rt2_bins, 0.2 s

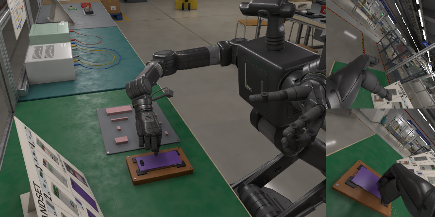R 537 117 52, 0 18 -98, -1 98 18, 0, tips 21 44 81, 17 48 125, 6 43 74, -10 40 66, -23 39 60. L 417 495 381, 99 -6 -15, -4 -99 11, 96, tips 15 12 123, 21 -106 124, 4 -106 125, -13 -107 122, -28 -104 102. Base. Camera 752 903 665, -26 -84 -48, -96 30 0

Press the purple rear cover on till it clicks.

0 128 129 127 132 128 128 255 128 128 128 128 128 128 128 128 128 128 128 128 128 128 128 128 128 128 128 128 128 0 128 128 128 128 128 128 128 128 128 128 128 128 128 128 128 128 128 128
